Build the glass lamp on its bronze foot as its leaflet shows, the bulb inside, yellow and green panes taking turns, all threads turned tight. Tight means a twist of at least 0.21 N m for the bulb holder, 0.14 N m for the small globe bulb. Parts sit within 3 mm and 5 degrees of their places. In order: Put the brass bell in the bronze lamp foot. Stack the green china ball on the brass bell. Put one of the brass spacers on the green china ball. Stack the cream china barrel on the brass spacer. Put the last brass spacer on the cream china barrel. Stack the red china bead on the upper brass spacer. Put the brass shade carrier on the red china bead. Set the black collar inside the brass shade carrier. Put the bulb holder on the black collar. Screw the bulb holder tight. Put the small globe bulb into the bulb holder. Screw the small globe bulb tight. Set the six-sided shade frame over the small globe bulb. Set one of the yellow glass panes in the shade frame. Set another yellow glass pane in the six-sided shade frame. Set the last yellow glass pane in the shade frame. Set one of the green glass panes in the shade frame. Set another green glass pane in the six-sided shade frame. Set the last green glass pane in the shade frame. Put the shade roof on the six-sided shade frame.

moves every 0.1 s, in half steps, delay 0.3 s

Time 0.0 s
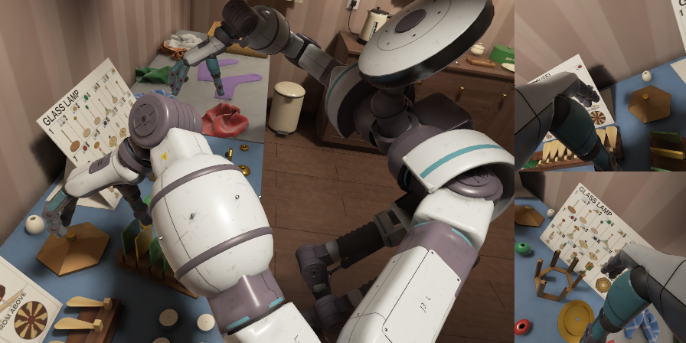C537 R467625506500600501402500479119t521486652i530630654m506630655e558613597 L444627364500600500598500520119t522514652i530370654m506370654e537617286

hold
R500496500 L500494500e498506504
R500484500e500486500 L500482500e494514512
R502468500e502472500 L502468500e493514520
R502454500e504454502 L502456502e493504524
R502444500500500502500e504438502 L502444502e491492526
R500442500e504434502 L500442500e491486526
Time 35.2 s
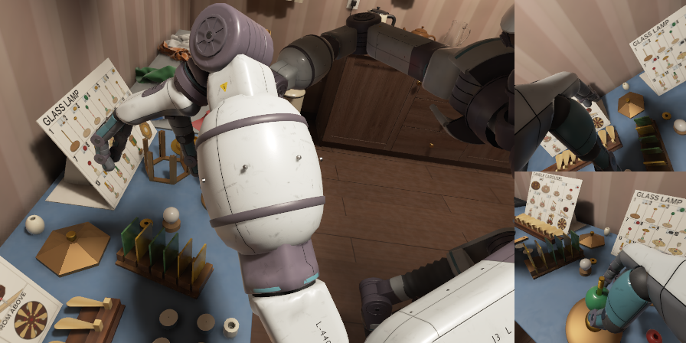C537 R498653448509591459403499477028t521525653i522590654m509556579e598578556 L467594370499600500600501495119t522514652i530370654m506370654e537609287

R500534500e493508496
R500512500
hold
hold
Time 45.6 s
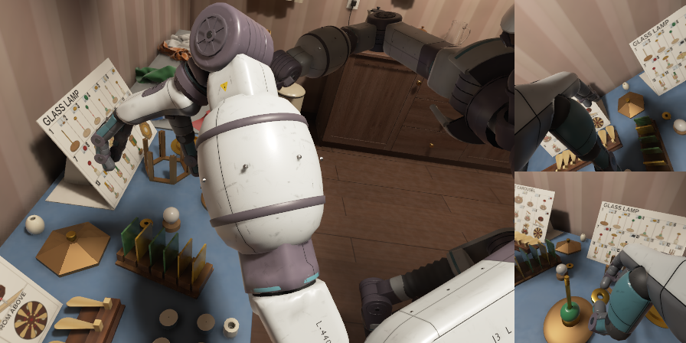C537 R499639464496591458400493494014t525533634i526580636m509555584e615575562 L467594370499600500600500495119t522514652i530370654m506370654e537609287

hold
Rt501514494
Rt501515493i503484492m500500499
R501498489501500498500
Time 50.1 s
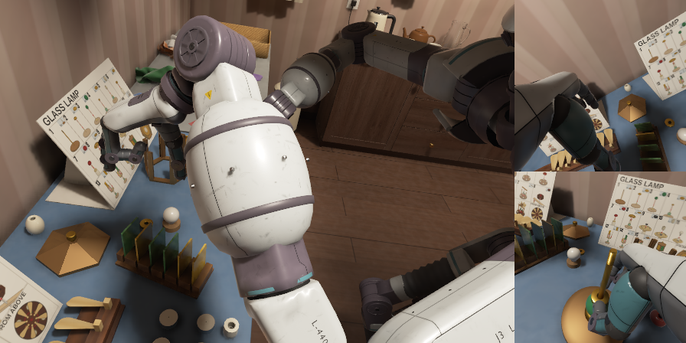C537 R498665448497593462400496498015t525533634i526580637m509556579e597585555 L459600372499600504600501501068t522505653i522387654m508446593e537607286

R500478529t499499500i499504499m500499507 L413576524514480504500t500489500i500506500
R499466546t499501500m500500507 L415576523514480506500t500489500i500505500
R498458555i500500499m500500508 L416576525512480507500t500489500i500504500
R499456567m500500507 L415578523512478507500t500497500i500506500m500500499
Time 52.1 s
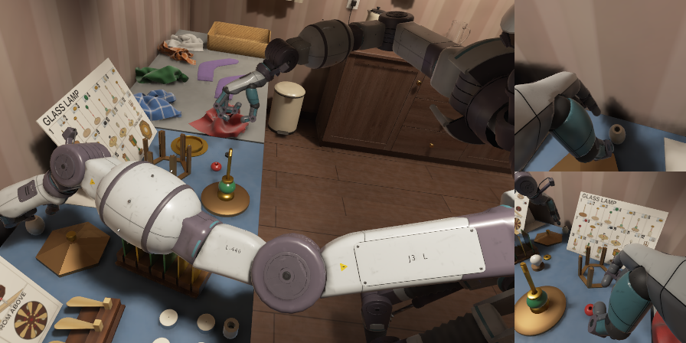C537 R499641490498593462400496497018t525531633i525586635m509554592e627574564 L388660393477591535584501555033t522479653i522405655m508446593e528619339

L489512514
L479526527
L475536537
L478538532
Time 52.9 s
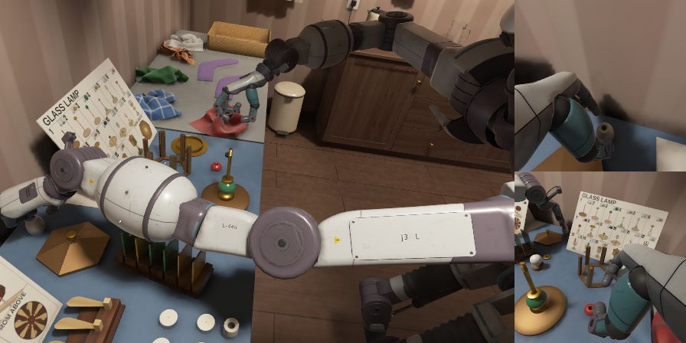C537 R499641490498593462400497497018t525531633i525586635m509554592e627574564 L383667400477591535584500555033t522479653i522405655m508446593e526614350

L500520500
L500506500
hold
hold
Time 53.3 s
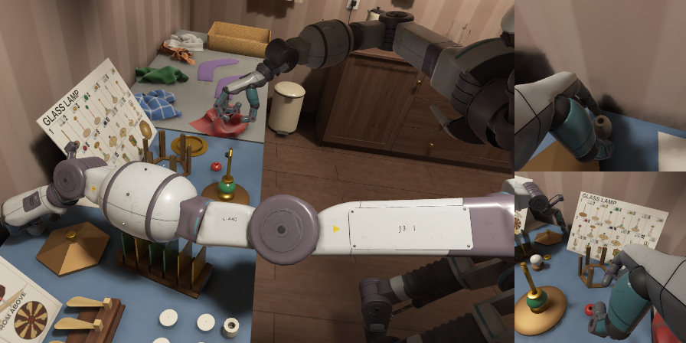C537 R499641490498593463400497497018t525531633i525586635m509554592e627574564 L383674400476591535584501555033t522479653i522405655m508446593e526612355

hold
Lt500496500i500503500
Lt499495500i500505500
hold
Lt500496500i501505500
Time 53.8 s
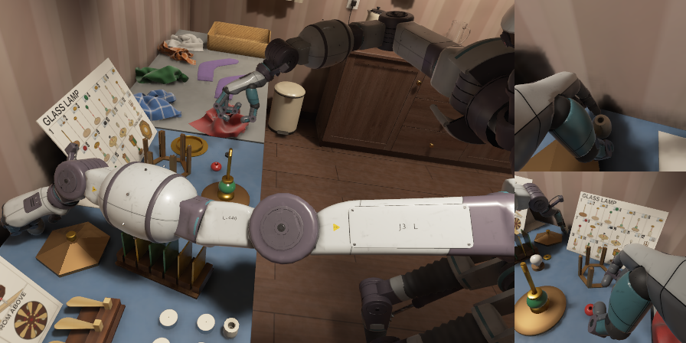C537 R499641490498593462400497497018t525531633i525586635m509554592e627574564 L383674400476591535584501555033t522479653i522405655m508446593e526611355

Lt500496500i500505500
hold
Lt500497500i500499500
Lt500496500
Li500499500
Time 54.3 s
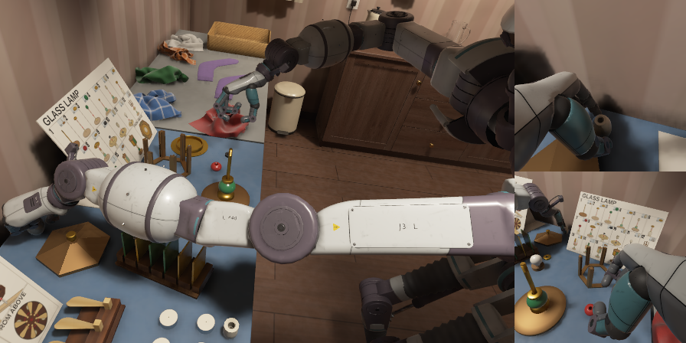C537 R499641490498593462400497497018t525531633i525586635m509554592e627574564 L383674400476591535584501555024t521473653i522411655m508446593e526611355

Lt500496500
Lt500495499i500507499m500500499
Lt501485496i502517496m501500497
Lt503476493i504526493m501500496
Lt503476492m500500496
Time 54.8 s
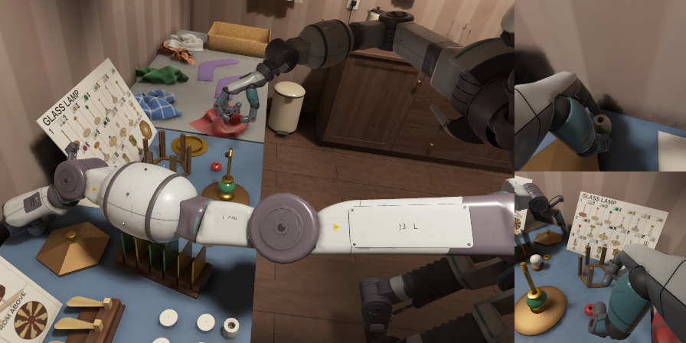C537 R499641490498593462400497497018t525531633i525586635m509554592e627574564 L383674400476591535584501555019t521468653i522411655m508446593e526611355

Lt502475492i504525493m500500496
Lm500500496
Lm500500496
Lm500500496
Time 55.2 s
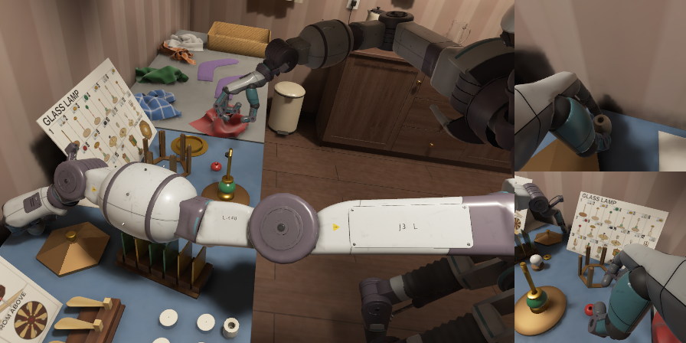C537 R499641490498593462400497497018t525531633i525586635m509554592e627574564 L383674400476591535584501555016t522466653i523413654m509446588e526611355

hold
L500498500m500500496
L500488500
L502474501
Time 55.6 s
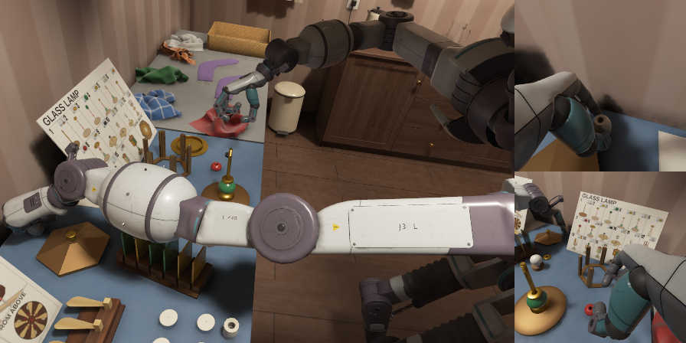C537 R499641490498593462400497497018t525531633i525586635m509554592e627574564 L383674400476591535584501555016t521466653i523414654m509446583e526611355

L521464506500504500500m500498499
L543460512500508500500
L571462521500514500500
L588458528502516499500
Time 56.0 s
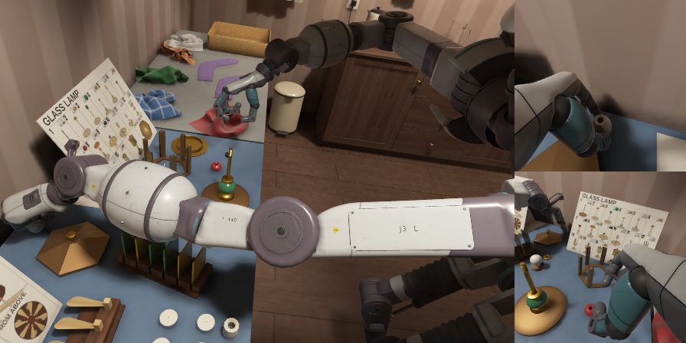C537 R499641490498593462400497497018t525531633i525586635m509554592e627574564 L383671400476591535584501555016t521466653i523413654m509446579e526612353

L600458533501518498500e530556418
L602458534501520498500e528542427
L602458534501520498500e525534436
L601460532501520498500e524528447
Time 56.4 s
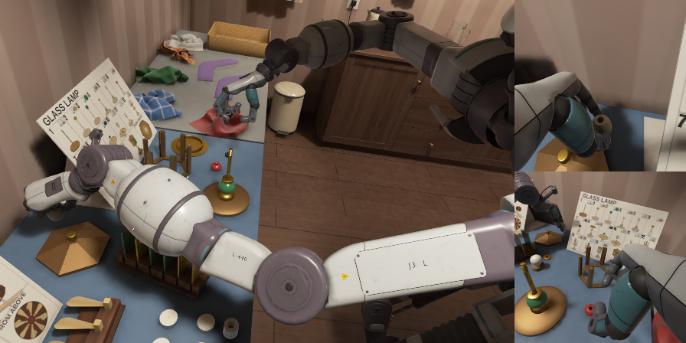C537 R499641490498593462400497497018t525531633i525586635m509554592e627574564 L398663405478590537588502548017t521466653i523414654m509444579e531624337

L601460532501520498500e522524454
L602456534501520498500e519518459
L601458532499520496500e516514464
L602458534499520496500e514510471
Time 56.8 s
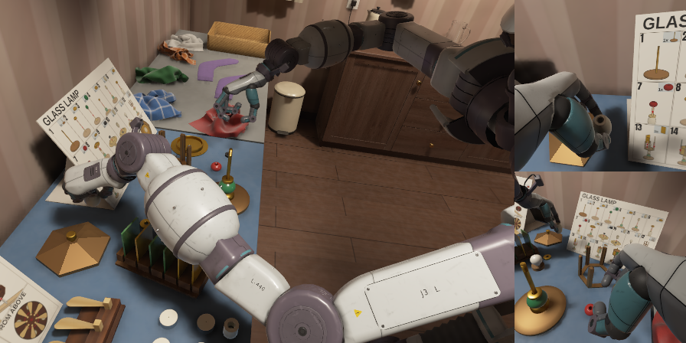C537 R499641490498593462400497497018t525531633i525586635m509554592e627574564 L419655411483591539593502536017t521466653i523414654m509444579e536632324

R500500500 L602458534501520498500e513510475
L602458534501520498500e512508478
L600458533501520498500e507506481
L600458535499520498500t504475493e505502488
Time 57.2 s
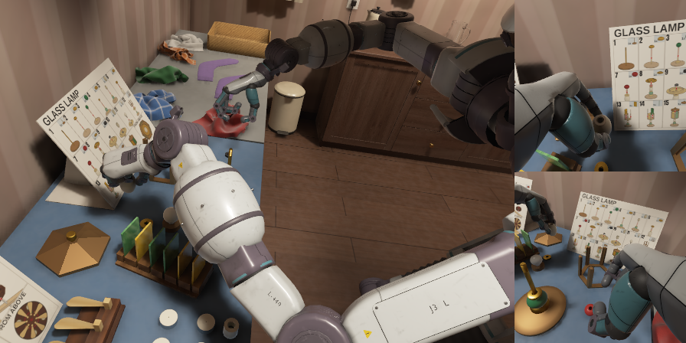C537 R499641490498593462400496497018t525531633i525586635m509554592e627574564 L440646418488591540597502524017t521466653i523414654m509444579e540636316

L602460534499520496500e503502491
L602456534499520498500e501500496
L602458534501518498500
L602458534501518498500
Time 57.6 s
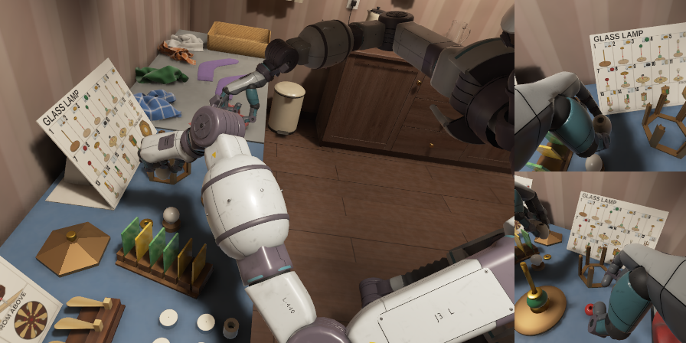C537 R499641490498593462400497497018t525531633i525586635m509554592e627574564 L460638424493591542599502511017t521466653i523414654m509444579e542638312

L600456535499520496500e494494508
L598458534499520498500e492490509
L581464528499516498500
L560476520499512498500
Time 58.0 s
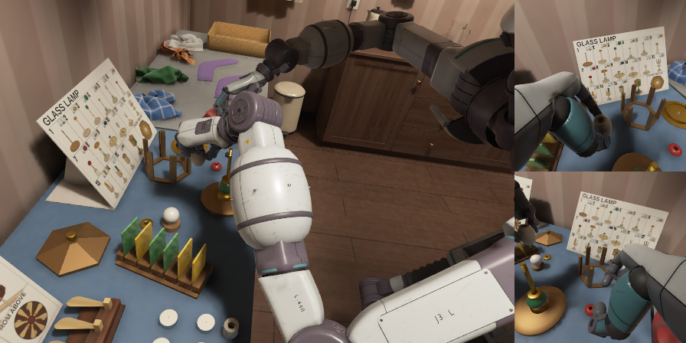C537 R499641490498593462400497497018t525531633i525586635m509554592e627574564 L481629431499590543600502499017t522466653i523414654m509444579e543638312

L533486511
hold
hold
hold
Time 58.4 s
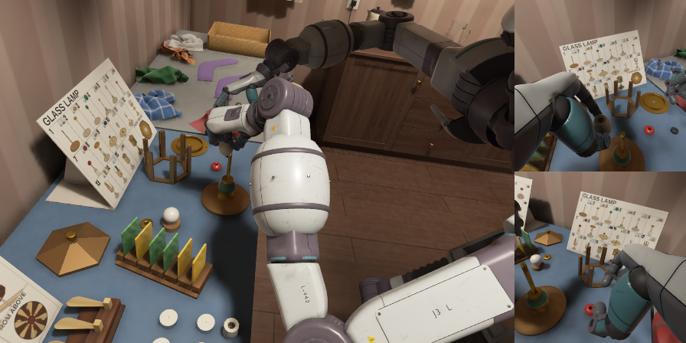C537 R499641490498593462400497497018t525531633i525586635m509554592e627574564 L497623436503591542599502489017t522466653i523414654m509444579e542637314

hold
L504500520
L509502539
L510504549
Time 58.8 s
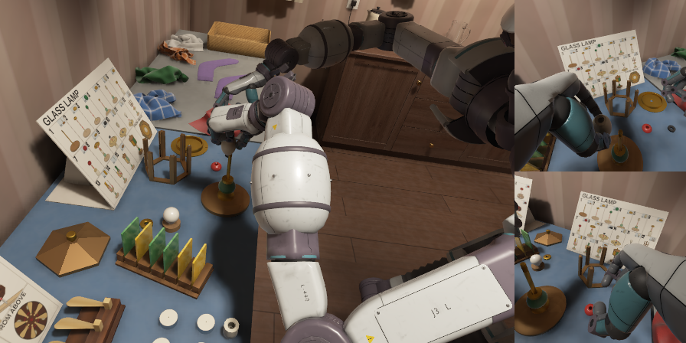C537 R499641490498593462400497497018t525531633i525586635m509554592e627574564 L497623436504591542599501489017t522466653i523414654m509444579e541637314

L509508543
L506512527
L503516512e502504501
L500518500
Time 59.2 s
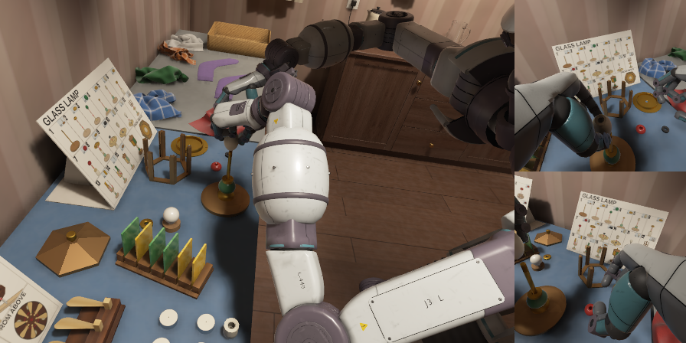C537 R499641490498593462400497497018t525531633i525586635m509554592e627574564 L499624443504591542599501488017t522466653i523414654m509444579e540638320

L499518498
L500512500
hold
hold
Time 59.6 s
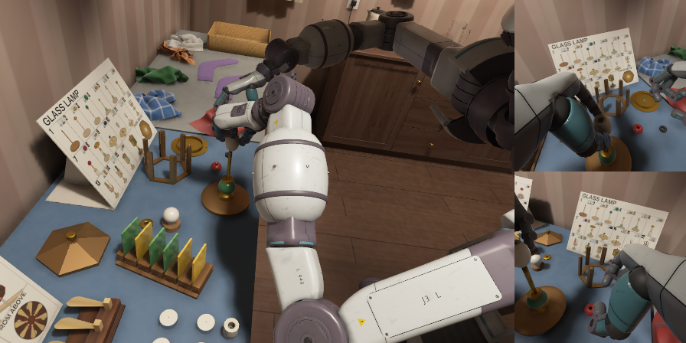C537 R499641490498593462400497497018t525531633i525586635m509554592e627574564 L499627445504591542599501489017t522466653i523414654m509444579e541638322

hold
L502520499
L502544499
L502574499
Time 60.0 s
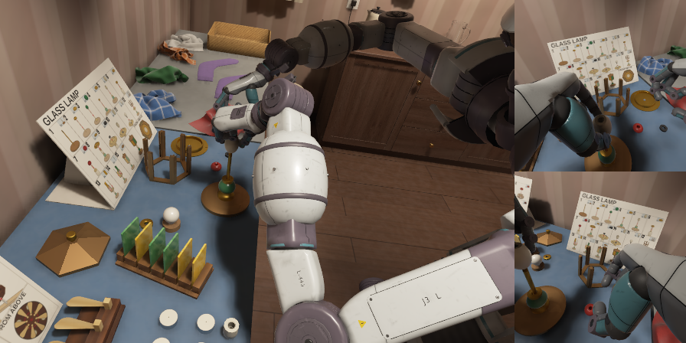C537 R499641490498593462400497497018t525531633i525586635m509554592e627574564 L499628446504591542599501489017t522466653i523413654m509444579e541639321

L502586499e533538478
L502586499e533534478
L502572499e528528481
L502550499
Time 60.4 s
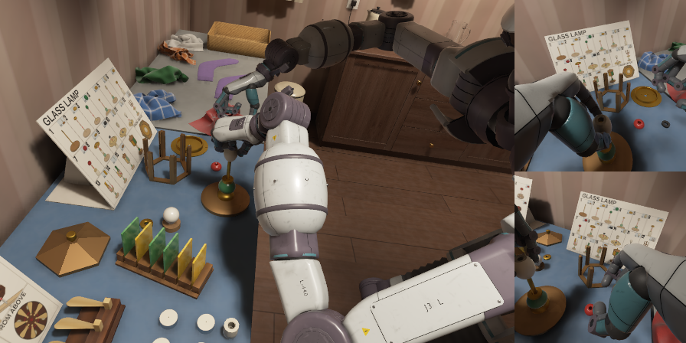C537 R499641490498593462400497497018t525531633i525586635m509554592e627574564 L499638446504591542599501489017t522466653i523413654m509444579e544643320

L502534499
L502516499
hold
hold
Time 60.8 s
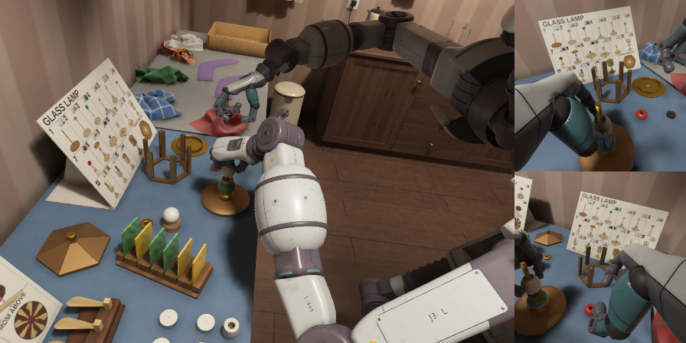C537 R499641490498593462400497497018t525531633i525586635m509554592e627574564 L499651446504591542599501488017t522466653i523413654m509444579e550649317

Lt502476492i504526493
hold
Rt500496500i500503499 Lt501488497i502513497
Rt500495500i500504499 Lt501500500i500501500
Ri500503500 Lt500501500i499500500
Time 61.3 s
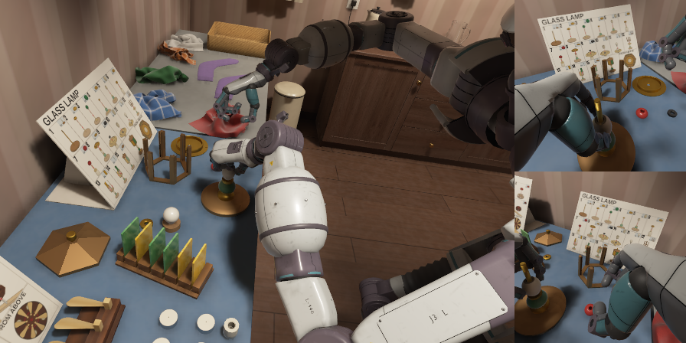C537 R499641490498593462400497497018t525531633i525586635m509554592e627574564 L499652446504591542599501489017t522465653i523413654m509444579e551650316

Li499500500
Lt500501500
Li500500499
Lt500504500i500497499
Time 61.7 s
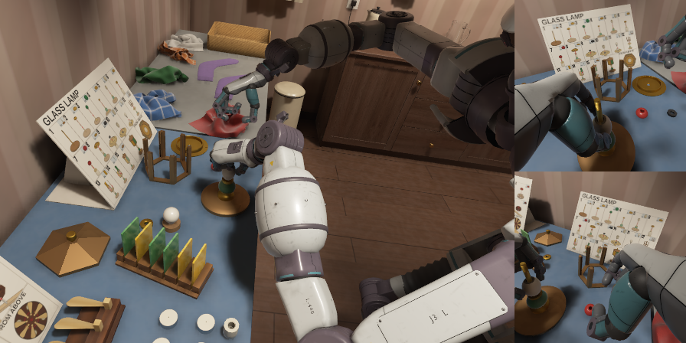C537 R499641490498593462400497497024t525527633i525589635m509554592e627574564 L499652446504591542599501489019t522467653i522411655m509444579e551650316

hold
hold
Lt500504500i500500501m500501506
Lt500504500m500500507
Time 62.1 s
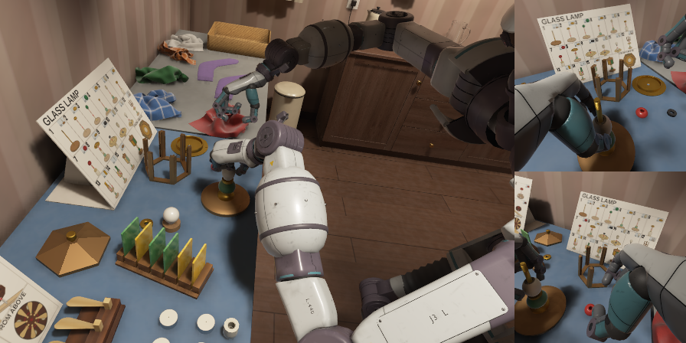C537 R499641490498593462400497497025t524527633i525589635m509554592e627574564 L499652446504591542599501489021t522468653i522409654m509444579e551650316

Li500501500m500500507
Li500502500m500500507
Li500501500m500501506
L500492492m500501505
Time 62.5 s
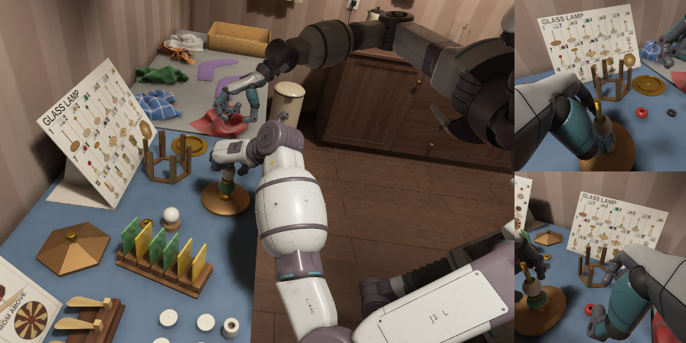C537 R499641490498593462400497497025t524527633i525589635m509554592e627574564 L499652446504591542599501489027t522473653i522408655m509445584e551650316

L497482476m500500502
R490504488500496500500 L494470458m500500501
R473510466500490500500 L492462444
R451520441498484501500e423504485 L493464433500504500500e499476440
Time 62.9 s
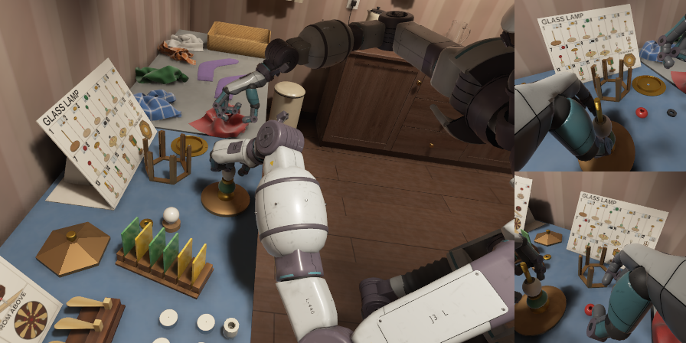C537 R499641490498593462400497497025t524527633i525589635m509554592e627574564 L499652445504591542599501488027t522474653i522409655m509445592e551650316

R435528423498478501500e397506476 L491472419499508498500e508474421
R426532413498474501500e384512468 L491482407499514498500e520474406
R425532408498474501500e382518460 L490488397501518498500e531474395
R425532408499474502500e384522453 L493494392502520499500e538470389
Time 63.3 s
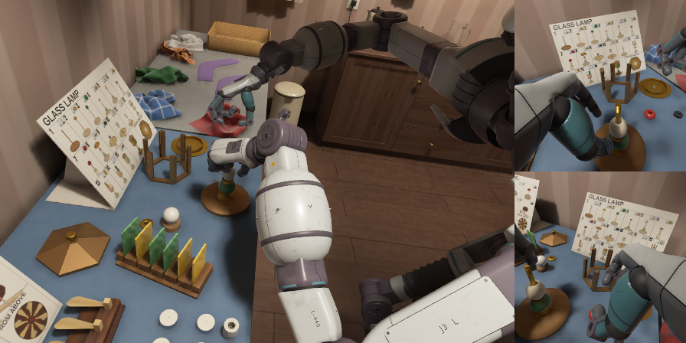C537 R495643484500592462400496491025t524527633i525589635m509554592e619575563 L498645435504591542599502488027t522475653i522409655m509445592e551647307

R425532410499474502500e388526448 L492494390502520499500
R425534410499474502500e391530441 L493494392500520500500
R425536410498474501500 L493496393499520498500
R428542411498474501500 L494498408501516498500
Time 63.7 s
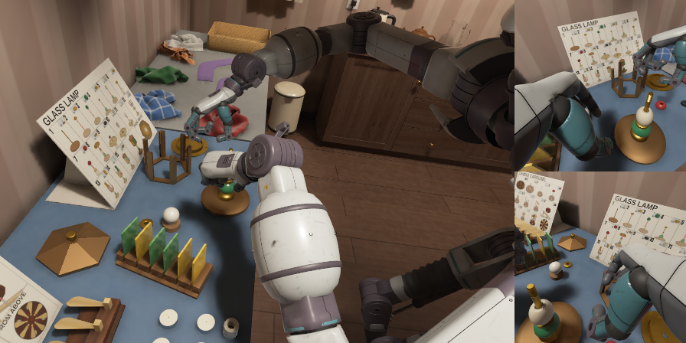C537 R480650466507592461404496473025t524527633i525589635m509554592e595578555 L497642415509591541597501477027t522475653i522409655m509445592e556641287

R426544413497474503500 L493498429501512498500
R429548415497474503500e409554412 L498498457502508499500
R429554415498474501500e413552403 L498498480
R431556416498474501500e414556392
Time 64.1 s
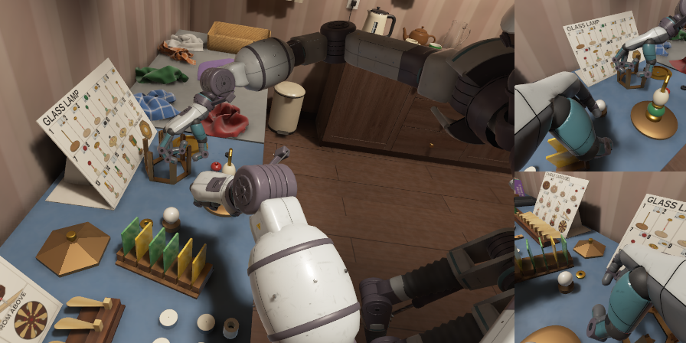C537 R465657448515591462411496455025t524527633i525589635m509554592e573585541 L496641394514591539594501465027t522475653i522409655m509445592e565634268

R434560417499474502500e422560385
R442554430499478502500e435550392
R455542447501484502500
R472526469501492502500
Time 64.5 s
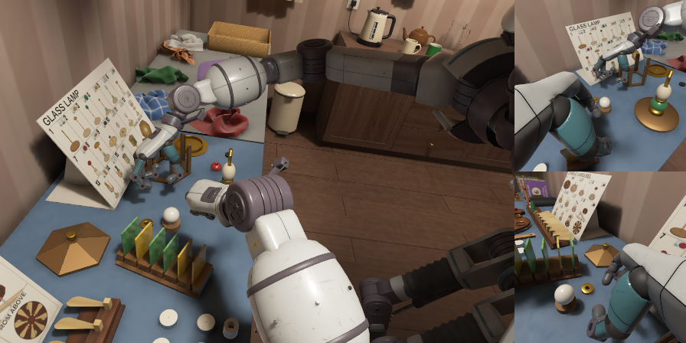C537 R451667431522591464421495439025t525527633i525589635m509554592e554597521 L495641389515591540592501461027t522475653i522409655m509445592e568632263

R488510487501496502500
hold
R501498502
hold
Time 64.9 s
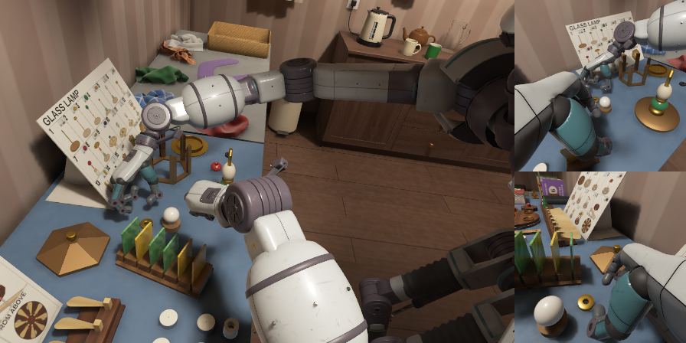C537 R442676419526590466429494429025t525527633i525589635m509554592e544605503 L495641388515591540592501461027t522475653i522409655m509445592e568632264

R501502498
R510512491
R520524484
R527536479
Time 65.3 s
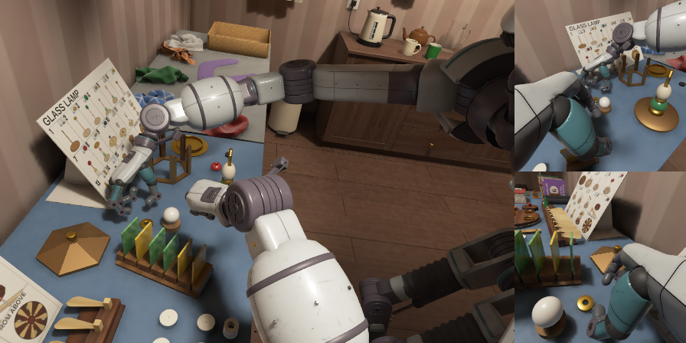C537 R441677419526590466430493429025t525527633i525589635m509554592e543605502 L495641389515591540592501461027t522475653i522409655m509445592e568632264

R527538479
R521538485
R510530493
R503516497e499502496
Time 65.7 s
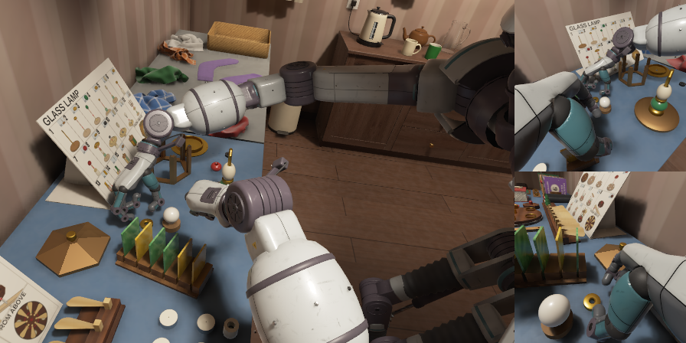C537 R444681416526591466430493429025t525527633i525589635m509554592e545607503 L495641389515590540592501461027t522475653i522409655m509445592e568632263

hold
Rt499500501
hold
hold
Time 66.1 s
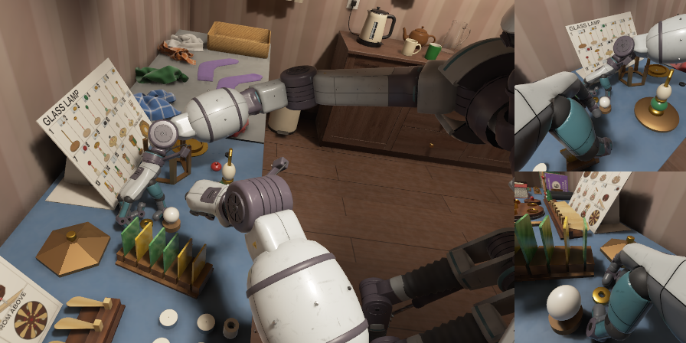C537 R447686414526591466430493429024t525527632i525589635m509554592e546610503 L495641389515591540592501461027t522475653i522409655m509445592e568632264

Rt499503501i500497500
Rt499504501i500495500
Ri500495500
Rt500504500i501495500
Ri501495500
